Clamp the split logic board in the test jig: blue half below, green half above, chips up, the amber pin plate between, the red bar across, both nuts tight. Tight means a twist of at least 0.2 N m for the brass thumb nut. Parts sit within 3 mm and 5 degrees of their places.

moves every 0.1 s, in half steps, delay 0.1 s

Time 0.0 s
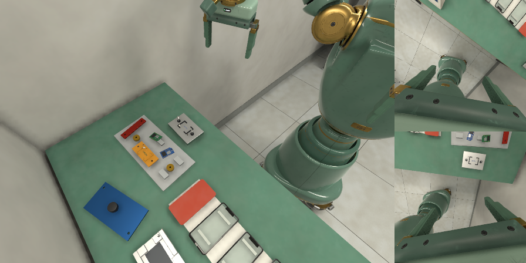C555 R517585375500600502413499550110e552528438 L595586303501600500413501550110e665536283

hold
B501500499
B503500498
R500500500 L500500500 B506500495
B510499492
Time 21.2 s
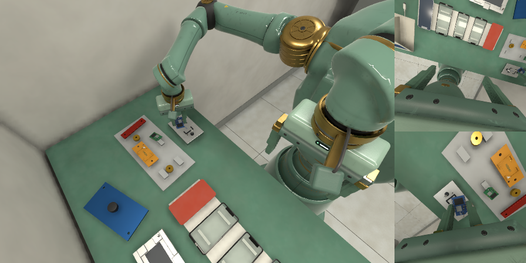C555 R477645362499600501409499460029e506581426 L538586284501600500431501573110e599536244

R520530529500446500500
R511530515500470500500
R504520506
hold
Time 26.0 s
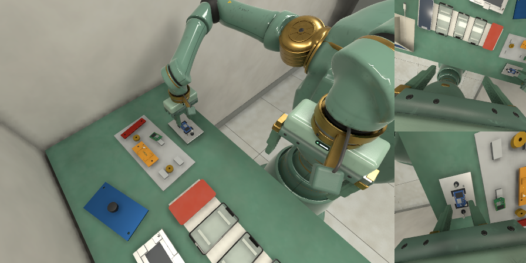C555 R479651367498600501423499436039e508579429 L538586284501600500432501573110e599536244

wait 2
R496486498500500500517
R487474489
R464468469500498500500
R441470452500496500500
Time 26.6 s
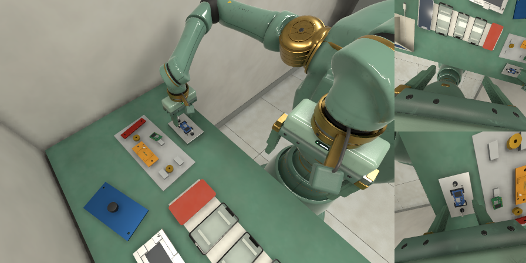C555 R477647365498600501423499436056e506581426 L538586284501600500432501573110e599536244

R422480437500496500500
R413490430500496500500
R409500428500494502500
R411508428500494502500
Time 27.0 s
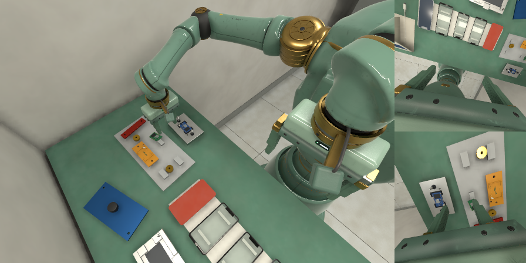C555 R459643351499600501426500433056e495589409 L537586284501600499432501573110e599536244

R418522436500496502500
R431534447500496504500
R460538469
R485532489
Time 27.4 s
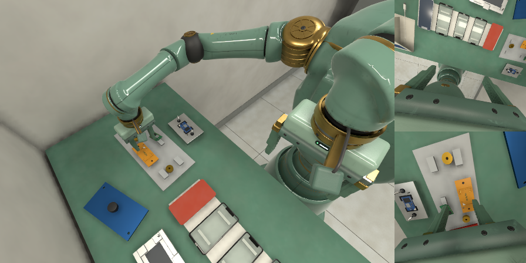C555 R443649338499600501428500431056e489596391 L537586284501600500431501573110e599536244

R496518500
R500506500
hold
hold
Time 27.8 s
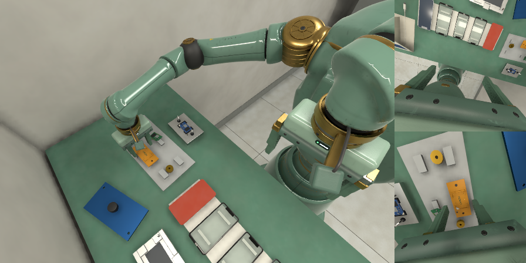C555 R442652338498600501428499431056e489597391 L538586284501600500432501573110e599536244

R502510502500500500500
R502520502
R500530500e500504498
R500534500
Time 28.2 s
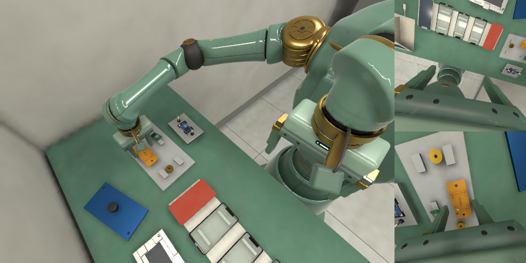C555 R442656338498600501428499431056e490598391 L538586284501600500432501573110e599536244

R500528502
R502520502
R502510500
R500504500
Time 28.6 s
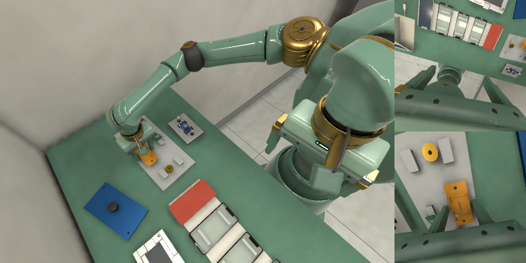C555 R442662338498600501428499431056e490599390 L538586284501600500432501573110e599536244

hold
hold
R502498500500500500481
hold
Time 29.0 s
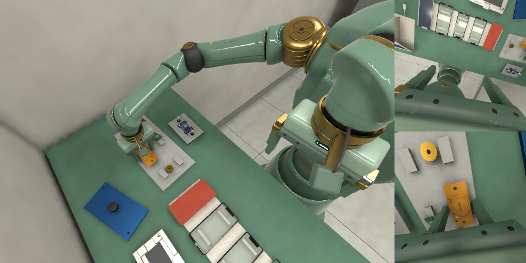C555 R442662338498600501428499431054e490599390 L537586284501600500432501573110e599536244

R500498500
hold
R500496500
R502484500
R502472500
